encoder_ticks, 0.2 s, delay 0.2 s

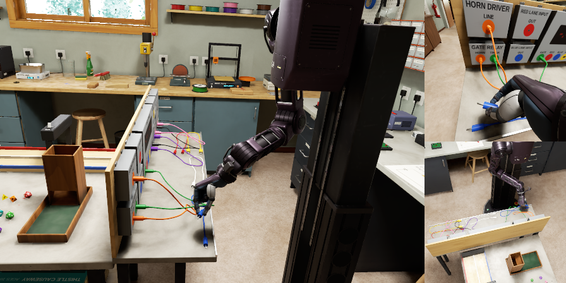R joints -17 4 -42 100 -35 -53 97, 304 58 89, 16 50 -85, 84 -52 -14, 2, tips 13 28 105, 13 48 106, 6 38 53, -8 34 48, -18 34 44. Torso joints 871. Base. Camera 360 808 611, -9 -92 -38, -100 8 6
1856,2097,1566,3186,1645,1444,3151,2,13,28,105,13,48,106,6,38,53,-8,34,48,-18,34,44,871,0,0,2048

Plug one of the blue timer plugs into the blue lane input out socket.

1821,2078,1607,3288,1651,1307,3233,0,15,39,102,16,36,102,6,38,53,-9,36,47,-18,35,43,872,0,0,2048
